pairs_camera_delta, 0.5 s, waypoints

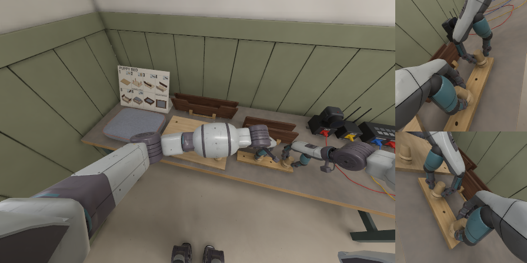R 489 152 699, 0 65 76, -35 -71 61, 26, tips 21 34 153, 34 80 155, 8 80 154. L 345 127 724, 0 65 76, -81 45 -38, 28, tips 20 -33 153, 34 -79 154, 9 -83 156. Base. Head 5 50. Camera 1526, 0 -64 -77

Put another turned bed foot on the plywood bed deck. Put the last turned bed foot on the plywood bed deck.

R: position x=-1 y=-49 z=-53 rotation rx=+0.1 ry=-1.9 rz=-0.3 grip=-15 thumb thumb_x=+4 thumb_y=+37 thumb_z=-13 index index_x=-3 index_y=-19 index_z=-6 middle middle_x=-1 middle_y=-18 middle_z=-7 | L: position x=-9 y=-69 z=-54 rotation rx=-2.4 ry=-1.6 rz=+0.4 grip=-17 thumb thumb_x=+6 thumb_y=-36 thumb_z=-13 index index_x=-3 index_y=+19 index_z=-6 middle middle_x=-2 middle_y=+22 middle_z=-9 | base forward=+0 left=+0 turn_left=+0.0 | head pan=+0.1 tilt=+0.0
